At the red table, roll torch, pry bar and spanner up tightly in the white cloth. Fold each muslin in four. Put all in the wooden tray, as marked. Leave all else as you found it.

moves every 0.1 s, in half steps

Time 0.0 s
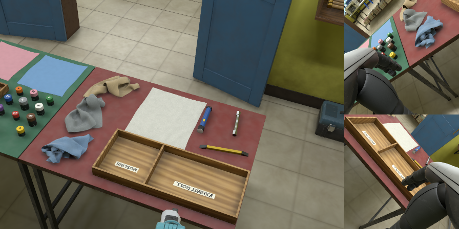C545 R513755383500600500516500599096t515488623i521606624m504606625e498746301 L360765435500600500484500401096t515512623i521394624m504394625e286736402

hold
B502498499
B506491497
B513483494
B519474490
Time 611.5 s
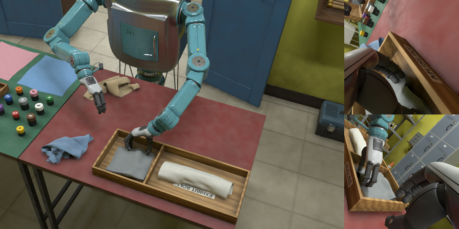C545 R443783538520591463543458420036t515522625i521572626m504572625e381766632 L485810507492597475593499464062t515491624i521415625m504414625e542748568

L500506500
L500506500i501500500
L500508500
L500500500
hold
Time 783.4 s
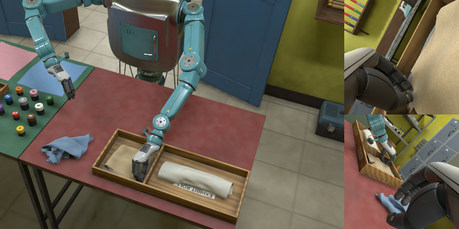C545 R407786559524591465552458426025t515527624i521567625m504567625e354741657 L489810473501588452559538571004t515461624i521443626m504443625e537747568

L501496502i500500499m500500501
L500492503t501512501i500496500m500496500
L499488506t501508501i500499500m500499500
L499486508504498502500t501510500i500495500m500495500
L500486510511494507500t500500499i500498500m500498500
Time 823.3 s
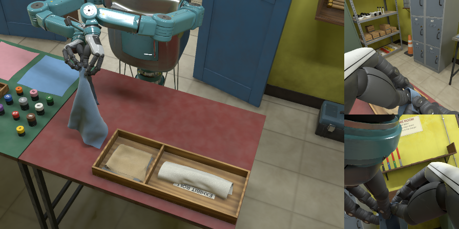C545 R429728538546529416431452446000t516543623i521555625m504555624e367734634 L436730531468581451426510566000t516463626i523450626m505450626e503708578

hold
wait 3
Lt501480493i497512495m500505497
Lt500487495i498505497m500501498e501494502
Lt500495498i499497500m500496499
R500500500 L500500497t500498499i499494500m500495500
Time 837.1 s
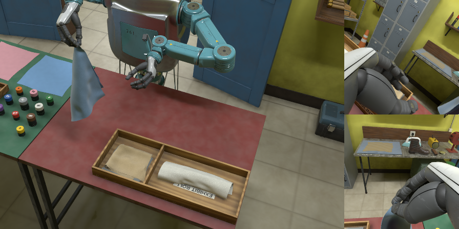C545 R430700534541582459430500429000t516544623i521554625m504554625e390696625 L475754550418531452449500586031t515477624i521430626m504430625e568737573

hold
hold
hold
hold
hold
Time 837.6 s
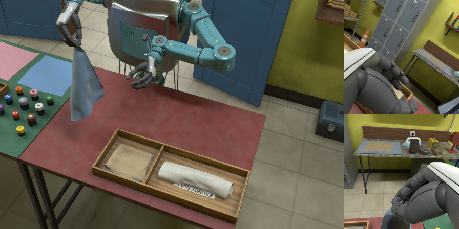C545 R430700534541582459430500429000t516544623i521554625m504554625e390696625 L475754550418531452449500586031t515477624i521430626m504430625e568737573

hold
hold
hold
hold
hold
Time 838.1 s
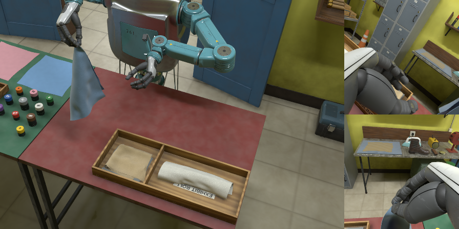C545 R430700534541582459430500429000t516544623i521554625m504554625e390696625 L475754550418531452449500586031t515477624i521430626m504430625e568737573

hold
hold
hold
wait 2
L492506493498504504500
L483514485496508508500e508524507
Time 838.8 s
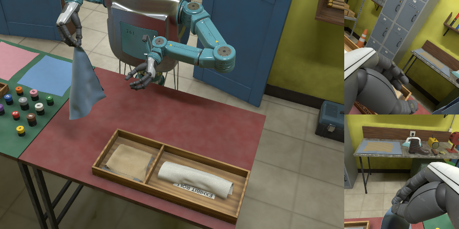C545 R430699534541582459430500429000t516544623i521554625m504554625e390696625 L474754549417529453451500587031t515477624i521430626m504430625e568738573

L477520478496512511500e512538511
L473522473494516512500e515546516
L472524471493518513500e515552519
L470524473491518515500t500499500e509556521
L471522477493514513500e501554517
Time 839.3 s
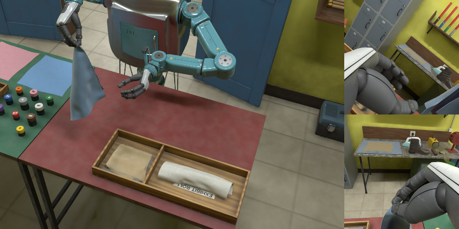C545 R430699534541582459430500429000t516544623i521554625m504554625e390696625 L466760543408517464464500593031t515476624i521430626m504430625e571750577

L471518483496512511500e492546512
L470516485498510510500e486540508
L471514490496508508500i500501500e483536508
L472512491498506507500m500501500e481534508
L474510493498506507500m500500501e483532508
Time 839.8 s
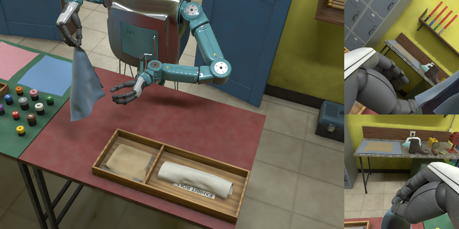C545 R430699534541582459430500429000t516544623i521554625m504554625e390696625 L458763540405509471471500596030t516476624i521431626m504431625e568760580

L478510495499506506500t500499500m500501500e485528507
L483508495498504504500e489520506
L490504498e493510503
L497502500e498504501
hold
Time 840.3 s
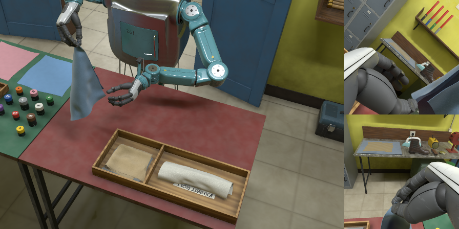C545 R430700534541582459430500429000t516544623i521554625m504554625e390696625 L455765539404507473473500596028t516475624i521431626m504431625e565765581

hold
hold
hold
hold
hold
L497500500
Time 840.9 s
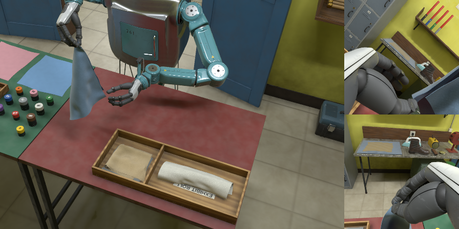C545 R430700534541582459430500429000t516544623i521554625m504554625e390696625 L455765539404507473473500596028t516475624i521431626m504431625e565765581

L493500498i500501500e495510504
L490500498t499499500m500501500e491516505
L489502496t499500500m500501500e489516506
L487502497t500496499i500503499e488516504
L487500497t500499500i500501500m500501500e487514503
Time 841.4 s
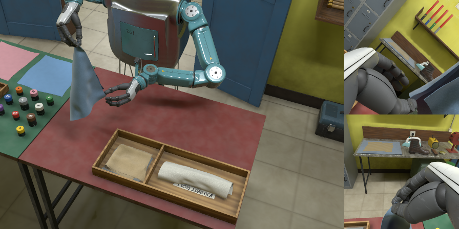C545 R430700534541582459430500429000t516544623i521554625m504554625e390696625 L452765538404507474473500596025t515473624i521434625m504432625e562768582

L486502496t500497500i500503500e487514503
L486502496t500500501i500500501m500502500e485514504
L489502496t500498500i500502500e487514506
L489500496t500501500m499500500e488514504
L490502498502502499500t499500500i500500499m500501500e489514506
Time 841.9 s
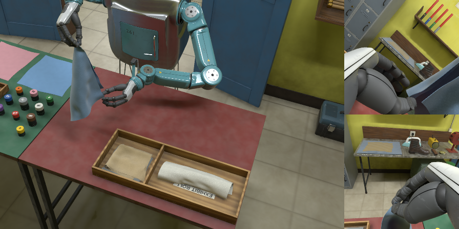C545 R430700534541582459430500429000t516544623i521554625m504554625e390696625 L449765537404507474474500596022t515472624i521435625m504434625e559772583

L493500498t500501500i500499500e492514506
L496500498e495508504
Le498502501
L500500500
hold
